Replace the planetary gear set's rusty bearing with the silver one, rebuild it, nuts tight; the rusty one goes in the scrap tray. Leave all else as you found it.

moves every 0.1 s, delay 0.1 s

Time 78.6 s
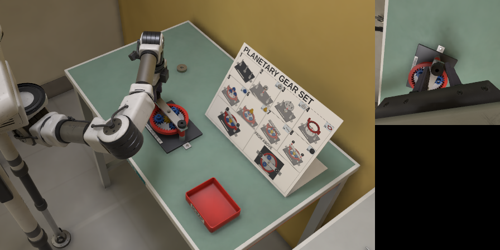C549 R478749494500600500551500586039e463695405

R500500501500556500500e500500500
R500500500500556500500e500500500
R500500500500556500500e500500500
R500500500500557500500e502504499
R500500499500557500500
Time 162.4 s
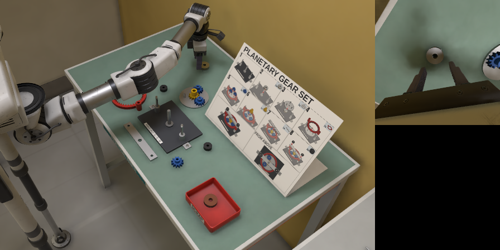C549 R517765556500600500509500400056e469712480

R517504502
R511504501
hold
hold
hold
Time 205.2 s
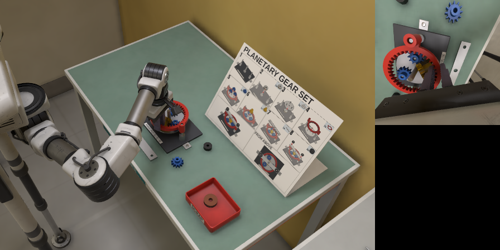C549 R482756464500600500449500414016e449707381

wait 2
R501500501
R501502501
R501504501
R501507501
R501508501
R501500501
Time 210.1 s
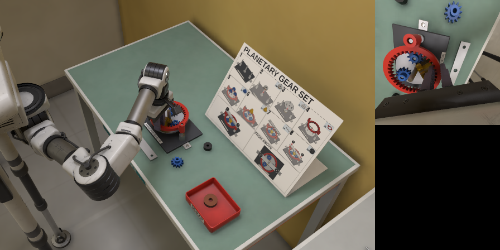C549 R482757464499600499449499414016e449706381

R498500501
R499500503
R501500504501500500500
R502501502
R501501500
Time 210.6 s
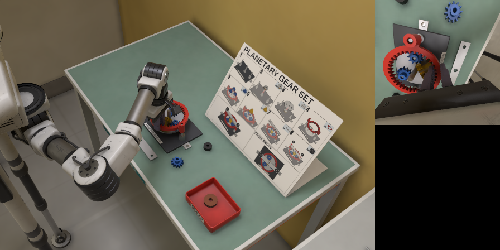C549 R481756464500600499449499414016e449706381

R501501498
R501501500
R501501502
hold
hold
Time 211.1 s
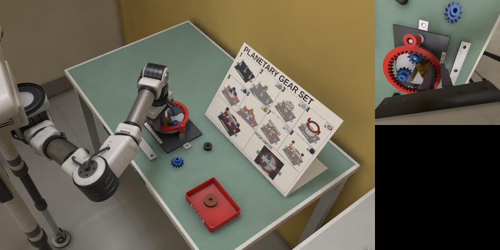C549 R482757464500600500449500414016e449706381

R501502502
R501504502
R501506502
R501508502
R501510502
R501500501
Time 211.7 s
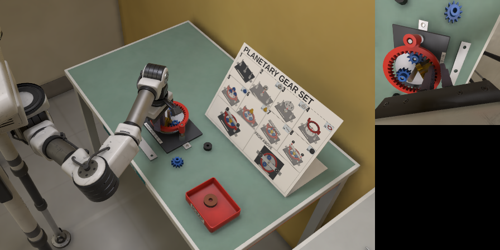C549 R482757464500600500449500414016e449707381

hold
hold
hold
hold
hold
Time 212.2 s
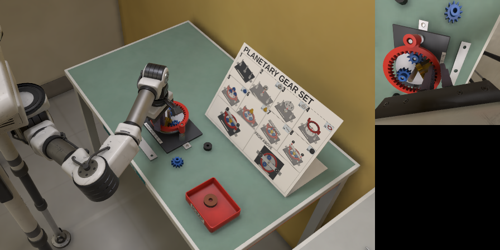C549 R482757464500600500449500414016e449706381

R501499502
R501498502
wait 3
R500499502
R500500502
R500503502
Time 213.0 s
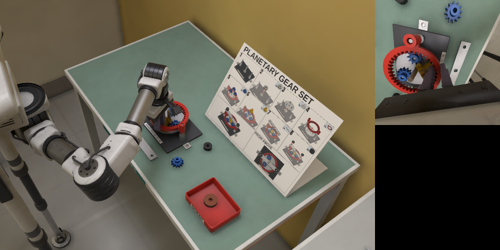C549 R482757464500600500449500414016e449706381

R500505502
R500507502
R501500500
R501499501
hold
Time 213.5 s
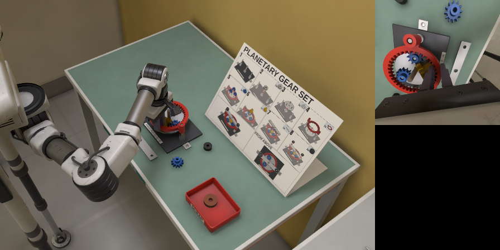C549 R482757464500600500449500414016e449706381

hold
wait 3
R500500502
R500498502
R501498502
R503499502
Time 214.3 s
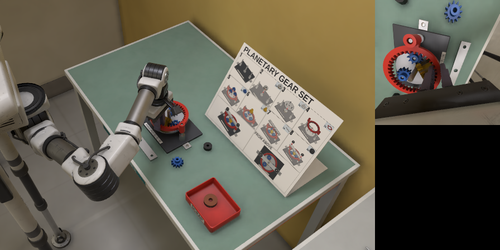C549 R481757464500600500449500414016e449706381

R502499502
R500500502
R497500501
R497500502
R499500504
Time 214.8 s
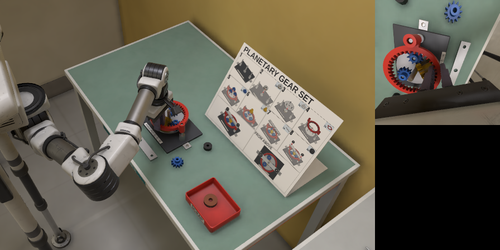C549 R481756464500600500448500414016e449706381

R501500504
R501501502
R500501500
R500501499
R500501501
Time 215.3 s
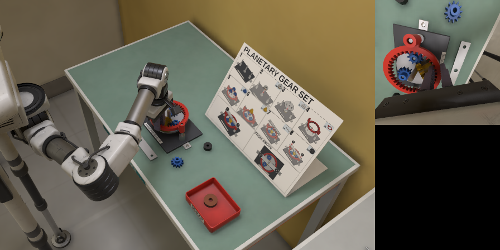C549 R481756464500600500449500414016e449706381

R500501502
hold
hold
R500502502
R500504502
R500507502
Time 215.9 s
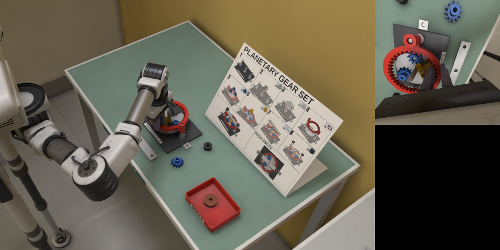C549 R481757464500600500449500414016e449706381

R501508502
R501510502
R501500501
hold
hold
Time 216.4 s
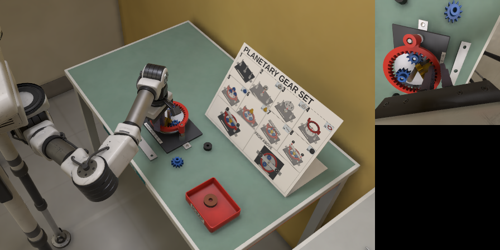C549 R481757464500600500449500414016e449706381

R500501502
hold
hold
R500500502
R500499503
R501498503
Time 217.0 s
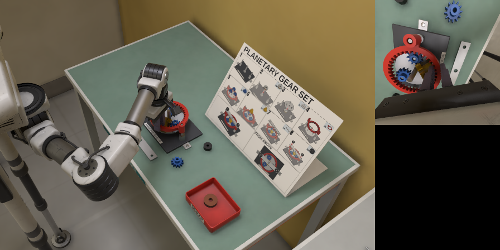C549 R481757464500600500449500414016e449706381

R503499503
hold
R501500502
R498501502
R497501502
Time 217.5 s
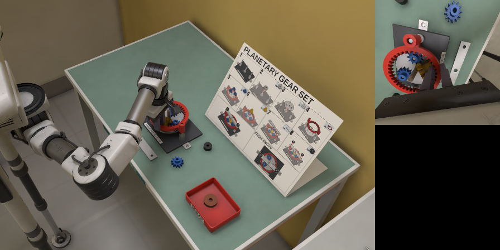C549 R481756464500600499449499414016e449705381

R499501503
R500501505
R501501503
R501501501
R500502499
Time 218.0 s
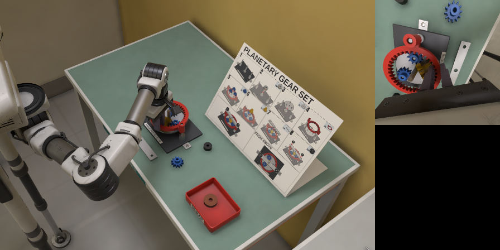C549 R481757464500600500449500414016e449705381

R500502500
R500502502
hold
hold
R501502502
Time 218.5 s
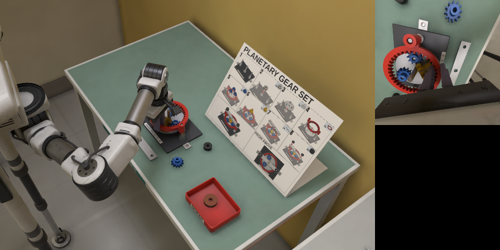C549 R481757464500600500449500414016e449706381

R501504502
R501506502
R501508502
R501510502
R501500501
R501500502
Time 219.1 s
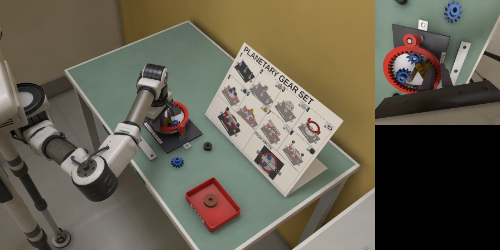C549 R481757464501600500449501414016e449706381

hold
R500501502
hold
hold
R500500503
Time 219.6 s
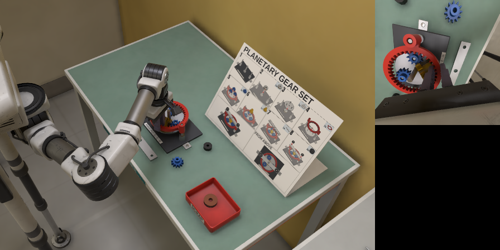C549 R481757464500600500449500414016e449705381

R500498503
hold
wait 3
R501500501
R501501501
R501504501
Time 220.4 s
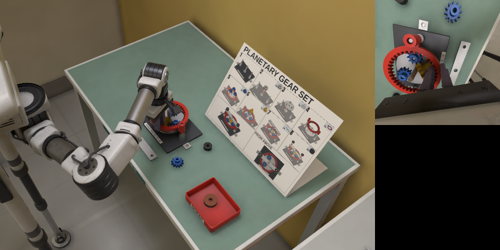C549 R482756464500600500449500414016e449705381

R500506501
R500507501
R501509502
R501500501
hold
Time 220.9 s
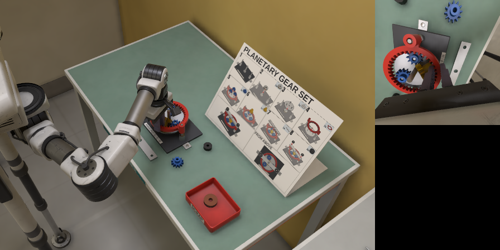C549 R481757464501600500449501414016e448706381

hold
hold
hold
hold
R500500502
R500499502
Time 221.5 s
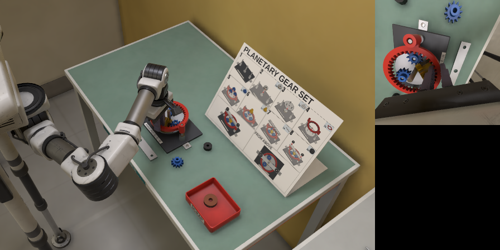C549 R481757464500600500449500414016e449705381

R501498502
R502499502
R503500502
R502500501
R499501501
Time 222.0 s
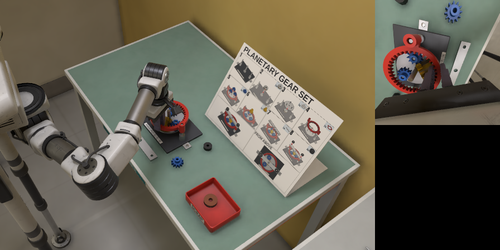C549 R482756464500600500449500414016e449705381

R497501501
R498501502
R500501504
R501501503
R501501500
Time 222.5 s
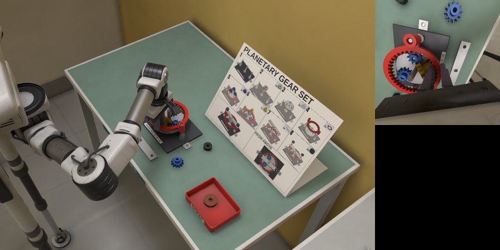C549 R481757464500600500449500414016e449705381

R501501498
hold
R500502501
R500502502
hold
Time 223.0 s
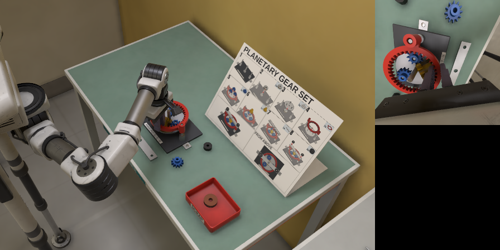C549 R481757464500600500449500414016e448705381

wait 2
R501504501
R501506501
R500508502
R500510502
R501500501
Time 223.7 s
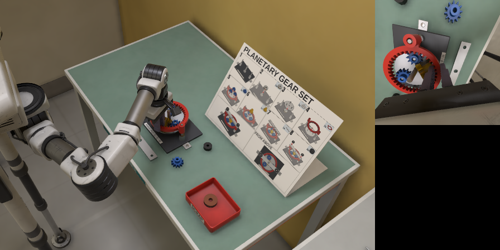C549 R481757464501600500449501414016e448705381

hold
hold
hold
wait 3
R500500502
R500498502
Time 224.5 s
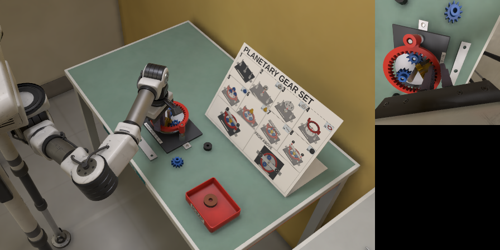C549 R482757464500600500449500414016e448705381

R502498502
R503499502
R502500502
R500500501
R498501501
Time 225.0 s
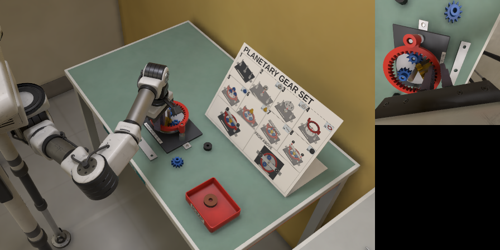C549 R482756464500600500449500414016e449705381

hold
R500501503
R501501504
R501501502
R501502499
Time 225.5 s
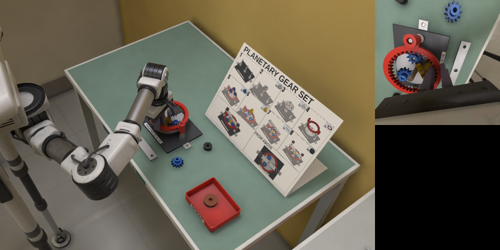C549 R481757464500600500449500414016e449705381

R501502498
R500502500
R500501502
hold
hold
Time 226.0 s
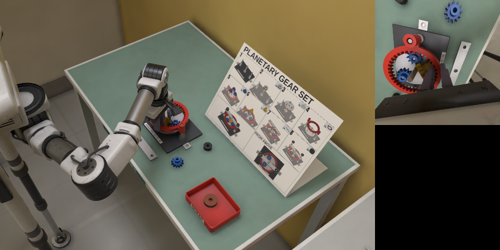C549 R481757464500600500449500414016e448705381

hold
R501503502
R501505502
R501507502
R501508502
R501510502
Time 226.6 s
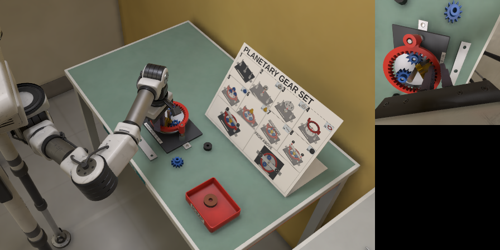C549 R481757464500600500449500414016e448705381

R501500501
hold
hold
hold
hold
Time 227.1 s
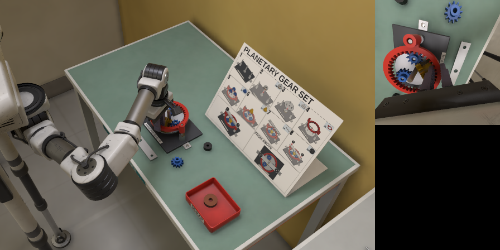C549 R482757464500600500449500414016e448705381

hold
R500500502
R500498502
hold
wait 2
R501489501
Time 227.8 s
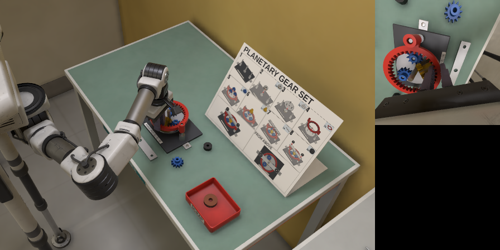C549 R481756464500600500449500414016e448705381

R500479501
R500471502
R497471504
R488476513
R477483522
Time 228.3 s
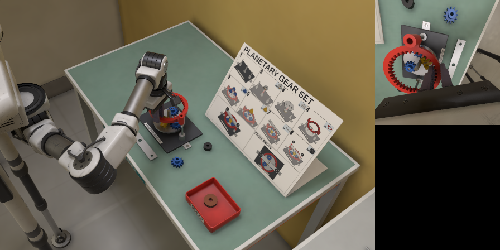C549 R480745467500600500449500414016e448698383

R467493531
R460500537e514488523
R457505540e519492528
R457507540e526504533
R458511539e527506538
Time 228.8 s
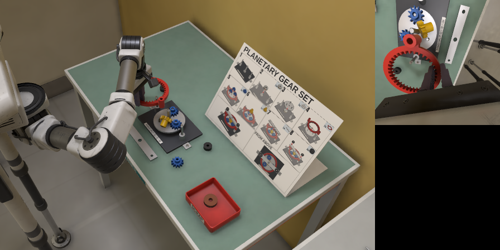C549 R460745485500600500449500414016e456693396

R460517538e523500540
R464527535e524507541
R469535529e525520539
R479542520e520525530
R488543512
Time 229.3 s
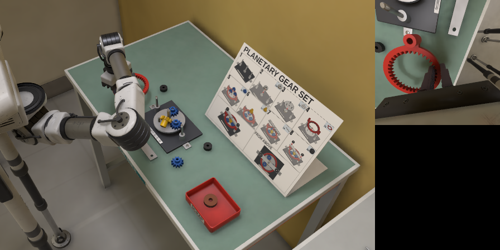C549 R443760502500600500449500414016e469700415

R495533505
R498521502500500500514
R500509500
R500503500
hold
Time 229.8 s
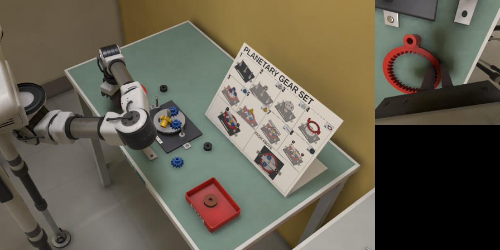C549 R442770503500600500449500414021e471703418

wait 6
R501500500
hold
hold
hold
R500490500501501500500
R500479500502503501500
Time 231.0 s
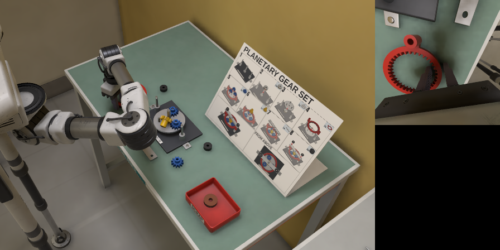C549 R442770503500600500449500414030e471703418

R500471500503504501500
R501468500503504501500
R503468497505506501500
R506470493507509502500e490501474
R510477487509512503500
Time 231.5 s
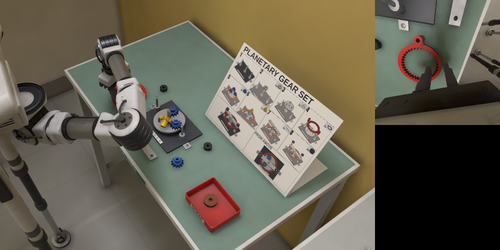C549 R443754502499600507441505419030e466699410

R513484484510514504500
R515491481511515504500
R516495481511515504500
R516498480511515504500
R516499480511515504500
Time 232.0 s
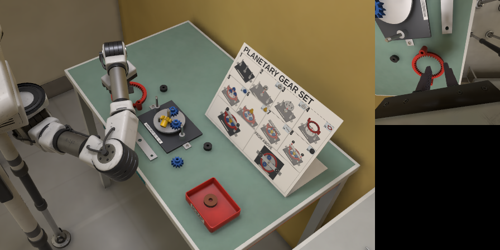C549 R449748494496597524424513436030e458706392

R517499480511515504500
R517499480512515503500
R517499480511516503500e470532469
R517498480511516504500e469529473
R518498480511515504500e468527475
